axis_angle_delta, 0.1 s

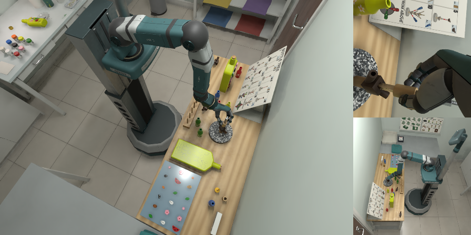R 600 -32 162, 41 -51 -76, 76 65 -2, 16, tips 15 30 124, 21 61 125, 4 62 125. Base. Camera 569 -488 1163, -21 34 -91, 91 41 -6

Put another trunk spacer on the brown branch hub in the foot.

position: 0.0 0.1 -2.9; rotation: -0.34 -0.92 -0.18 0.2; gripper: 0.1; thumb: 0.1 1.2 -0.4; index: -0.1 -0.7 -0.2; middle: 0.1 -0.5 -0.2
base: 0.0 0.0 0.0
